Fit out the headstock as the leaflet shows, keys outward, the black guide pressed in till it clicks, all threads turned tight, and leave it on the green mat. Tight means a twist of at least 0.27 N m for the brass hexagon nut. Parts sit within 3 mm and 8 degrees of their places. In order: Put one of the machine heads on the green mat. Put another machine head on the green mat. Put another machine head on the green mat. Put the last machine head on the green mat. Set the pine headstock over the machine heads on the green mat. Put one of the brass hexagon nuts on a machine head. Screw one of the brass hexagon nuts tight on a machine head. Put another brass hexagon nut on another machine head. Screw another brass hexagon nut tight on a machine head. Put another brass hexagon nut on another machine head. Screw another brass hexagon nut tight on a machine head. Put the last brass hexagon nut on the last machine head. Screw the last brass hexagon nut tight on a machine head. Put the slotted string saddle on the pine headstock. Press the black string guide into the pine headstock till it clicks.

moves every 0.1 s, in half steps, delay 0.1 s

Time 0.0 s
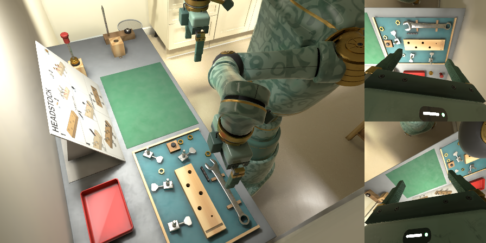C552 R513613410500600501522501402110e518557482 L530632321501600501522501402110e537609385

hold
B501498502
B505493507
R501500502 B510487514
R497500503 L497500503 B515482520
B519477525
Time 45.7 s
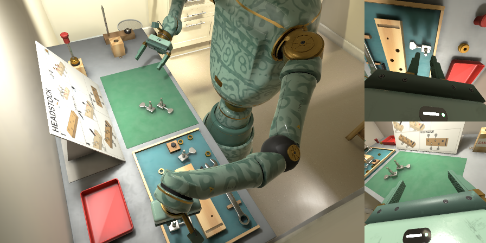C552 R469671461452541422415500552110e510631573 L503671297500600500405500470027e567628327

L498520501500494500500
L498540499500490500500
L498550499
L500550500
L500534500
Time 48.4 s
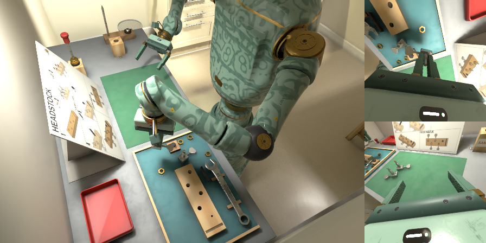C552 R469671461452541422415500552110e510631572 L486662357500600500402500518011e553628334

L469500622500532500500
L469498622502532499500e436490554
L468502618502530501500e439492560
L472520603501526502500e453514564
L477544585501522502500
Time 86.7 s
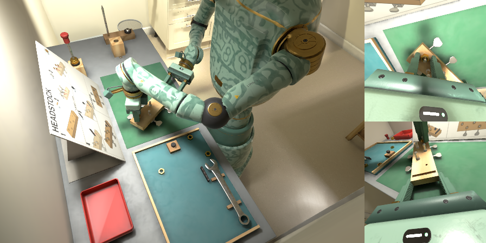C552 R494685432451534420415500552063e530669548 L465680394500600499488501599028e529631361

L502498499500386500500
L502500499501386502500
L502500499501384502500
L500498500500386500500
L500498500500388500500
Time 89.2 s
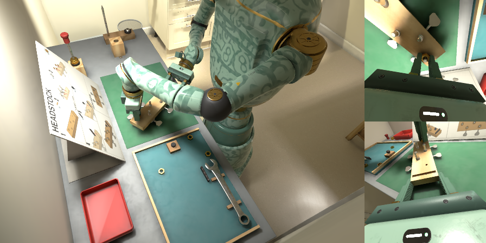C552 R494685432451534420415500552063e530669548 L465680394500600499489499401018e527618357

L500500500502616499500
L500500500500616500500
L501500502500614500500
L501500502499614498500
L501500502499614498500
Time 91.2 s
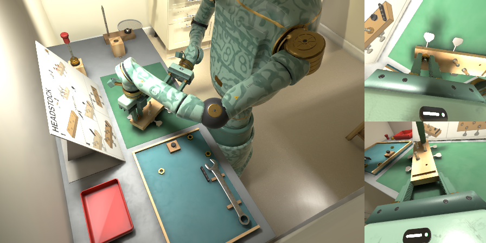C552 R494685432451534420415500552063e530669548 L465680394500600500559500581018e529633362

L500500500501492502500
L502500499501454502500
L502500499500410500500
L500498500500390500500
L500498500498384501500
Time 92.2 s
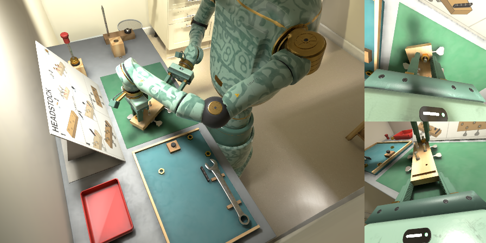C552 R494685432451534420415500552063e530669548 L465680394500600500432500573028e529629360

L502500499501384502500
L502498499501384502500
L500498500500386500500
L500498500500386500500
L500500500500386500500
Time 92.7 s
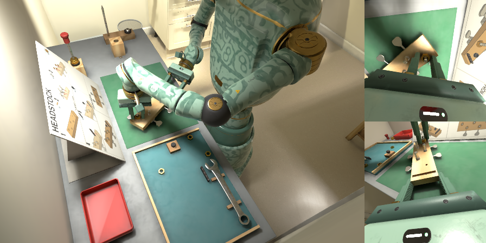C552 R494685432451534420415500552063e530669548 L465680394500600500403500477028e528625359

L502500499501386502500
L500498500501386502500
L502498499500386500500
L500498500500388500500
L501500502501386502500
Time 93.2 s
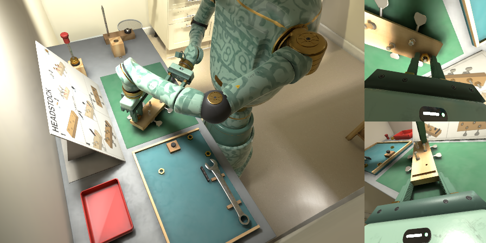C552 R494685432451534420414500552063e530669548 L465680394500600499471499404028e527620358

L500498500501394502500
L502498499500432500500
L500498500500474500472
hold
hold
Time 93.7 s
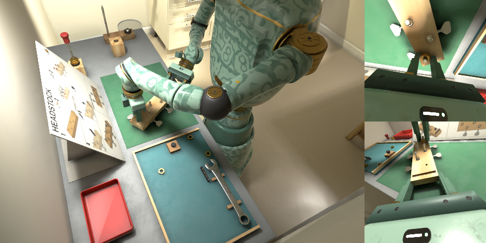C552 R494685432451534420414500552063e530669548 L465680394500600499541499409028e527616357

hold
L502500499500508500500
L502500499500546500500
L502500501500588500500
L502500501499612498500
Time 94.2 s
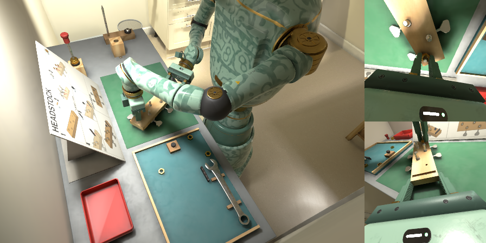C552 R493685432451534420414500552063e530669548 L465680394500600499529500404018e527617357

L501500502499614498500
L500500500499614498500
L500500500499614498500
L500500500499614498500
L500500500499616498500
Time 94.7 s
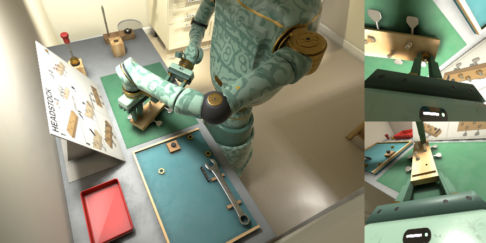C552 R494685432451534420414500552063e530669548 L465680394500600500433499426018e528622358

L500500500500616500500
L502500499500614500500
L502500499499612498500
L500500500499614498500
L500500500500614500500
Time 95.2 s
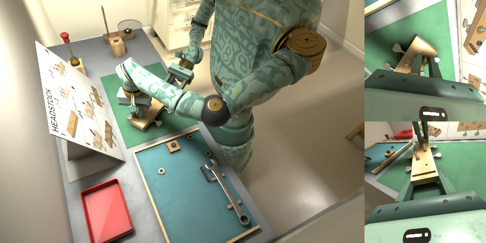C552 R494685432451534420414500552063e530669548 L465680394500600500402500522018e529627359

L500500500500614500500
L500500500500614500500
L500500500500614500500
L501500502500614500500
L501500502500614500500
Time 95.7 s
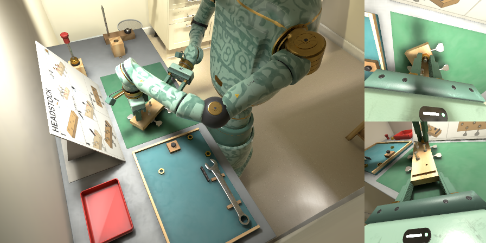C552 R493685432451534420415500552063e530669548 L465680394500600500460500592018e529630361

L501500502500614500500
L501500502500606500500
L500500500500568500500
hold
hold
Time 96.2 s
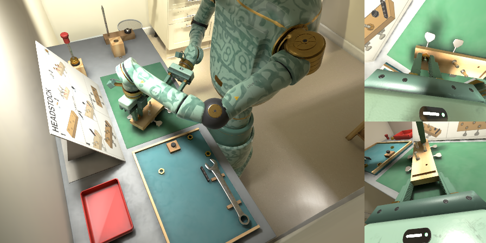C552 R494685432451534420415500552063e530669548 L465680394500600500557500582018e530633362

hold
L501500502500500500510
L501500502500492500500
L500500500499454502500
L499498498499412502500
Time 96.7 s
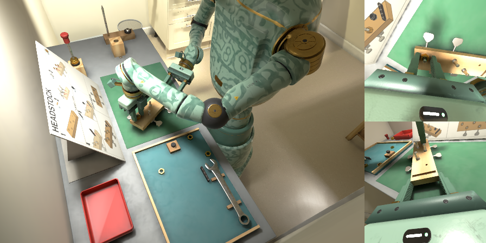C552 R494685432451534420415500552063e530669548 L465680394500600500558500581028e530633363

L500498500501390502500
L500500500501384502500
L502500499500386500500
L502498499500384500500
L500498500501384502500
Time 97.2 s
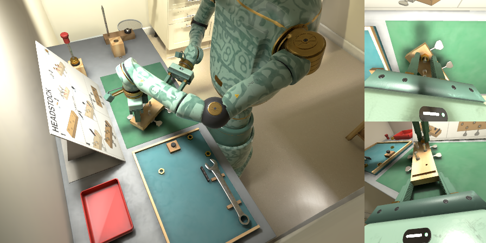C552 R493685432451534420414500552063e530669548 L465680394500600499468501595028e529630361

L500498500501386502500
L502500499500386500500
L500498500500386500500
L500498500501384502500
L502500499501386502500
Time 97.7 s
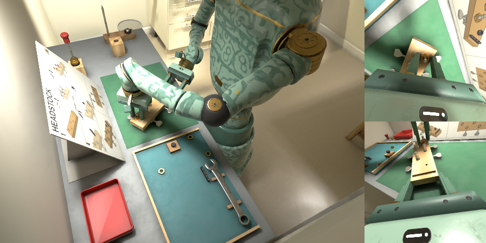C552 R493685432451534420415500552063e530669548 L465680394500600499404500530028e528626359

L502498499501388502500
L501498502500384500500
L500498500500384500500
L500500500501384502500
L502500499501386502500
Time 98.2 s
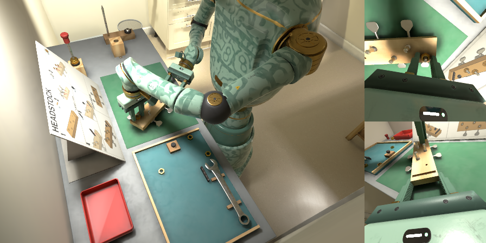C552 R493685432451534420414500552063e530669548 L465680394500600499434499424028e528621358

L502498499501386502500
L500498500501388502500
L500498500502394501500
L500500500502432499500
L500500500500474500472
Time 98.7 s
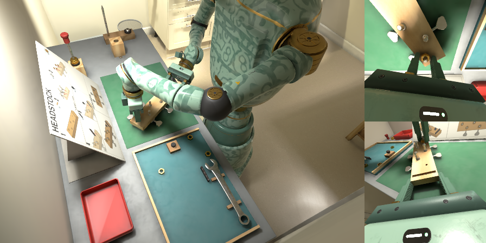C552 R493685432451534420414500552063e530669548 L465680394499600500530500405028e527617357

hold
hold
hold
L502498499500508500500
L502498501500546500500
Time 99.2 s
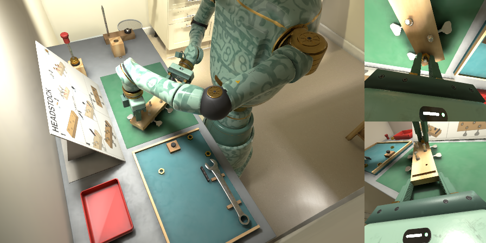C552 R494685432451534420415500552063e530669548 L465680394499600499541500409018e527616357

L501498502499588498500
L501498502499610498500
L500498500499614498500
L502500499499614498500
L502498499499614498500
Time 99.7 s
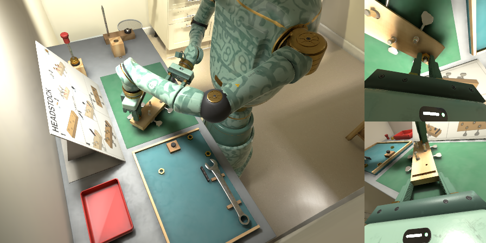C552 R493685432451534420414500552063e530669548 L465680394500600499468499405018e527620358

L501498502499616498500
L500498500500614500500
L500500500500612500500
L502498499499614498500
L500498500499614498500
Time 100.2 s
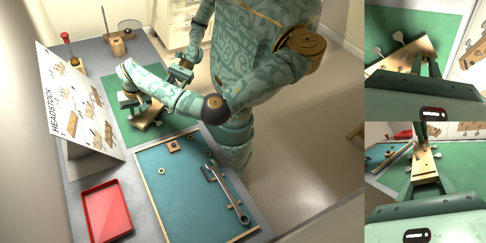C552 R493685432451534420414500552063e530669548 L465680394500600500402500480018e528625359

L500498500500614500500
L500500500500614500500
L500500500500616500500
L500498500500614500500
L500498500500614500500
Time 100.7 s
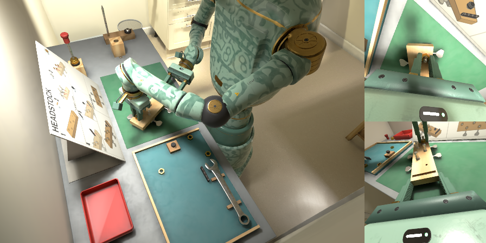C552 R493685432451534420415500552063e530669548 L465680394500600500434500575018e529629360

L500498500500616500500
L501498502500614500500
L501500502500614500500
L501498502500606500500
L501498502500568500500
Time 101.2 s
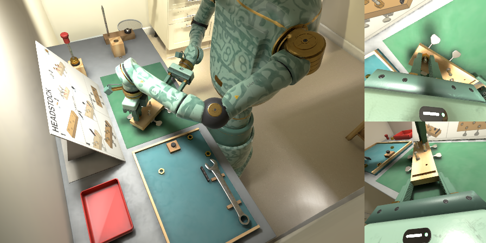C552 R493685432451534420415500552063e530669548 L465680394500600500531500595018e529632362

L501498502500526500500
hold
hold
L501498502500500500510
L501498502500494500500
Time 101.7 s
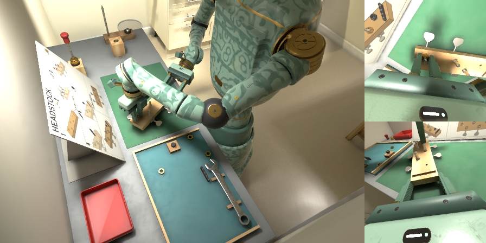C552 R493685432451534420415500552063e530669548 L465680394500600499558501581018e530633362

L500500500500454500500
L501500498501410502500e501498496
L501500498501390502500
L502500499501386502500
L500498500500386500500
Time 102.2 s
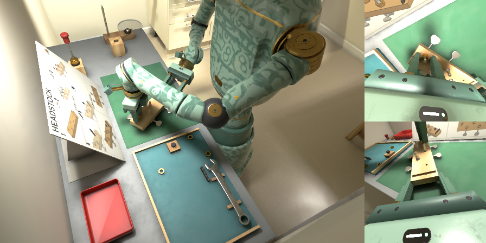C552 R493685432451534420415500552063e530669548 L465680394500600500519500598028e529632362

L500498500500384500500
L500498500501384502500
L502500499501384502500
L502498499500386500500
L502500499500388500500
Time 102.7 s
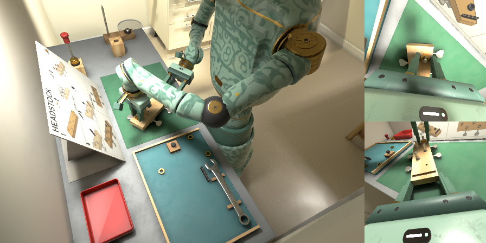C552 R493685432451534420415500552063e530669548 L465680394499600500418500557028e529628360

L500498500500386500500
L500498500501386502500
L500498500501384502500
L502498499500388500500
L502500501500388500500
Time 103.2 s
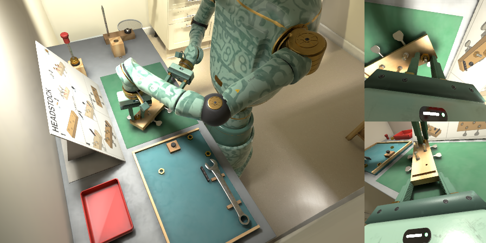C552 R493685432451534420415500552063e530669548 L465680394499600500410499457028e528624358

L500500500501386502500
L500500500501386502500
L500498500500386500500
L502498501500386500500
L502498499501394502500
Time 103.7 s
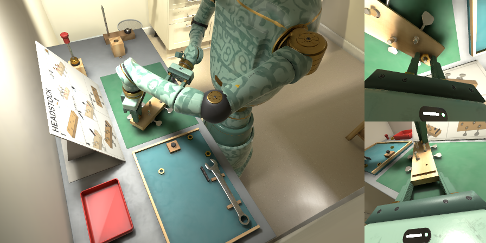C552 R493685432451534420415500552063e530669548 L465680394499600499481499402028e527620358

L502498499501432502500
L500498500502474499472
hold
L500500500500500500500
hold
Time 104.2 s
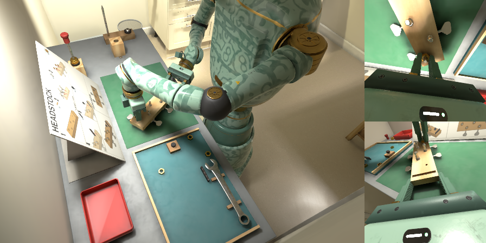C552 R493685432451534420415500552063e530669548 L465680394500600500541500409018e527617357

L500500500500508500500
L500500500500548500500
L500500500500590500500
L500500500500610500500
L500500500500614500500
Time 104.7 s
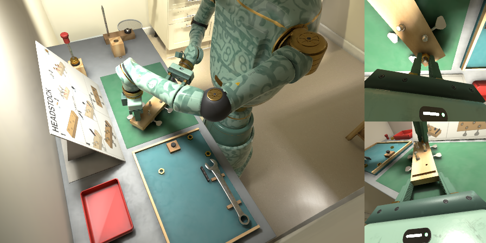C552 R493685432451534420415500552063e530669548 L465680394500600500509500400018e527619358

L500500500499614498500
L501500502499614498500
L501500502500616500500
L502500501500614500500
L502500501499614498500
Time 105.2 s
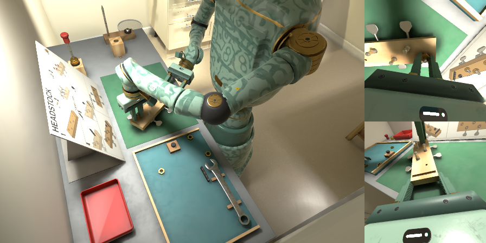C552 R493685432451534420415500552063e530669548 L465680394500600499418499442018e528623358

L501500502499616498500
L501500502499614498500
L501500502499612498500
L501500502500614500500
L502500501500616500500
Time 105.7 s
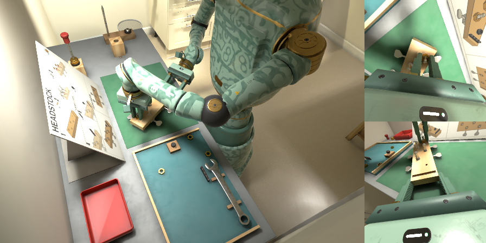C552 R494685432451534420415500552063e530669548 L465680394500600499409500541018e529628360

L502500501499616498500
L501500502499614498500
L501500502499614498500
L501500502499614498500
L502500501500614500500
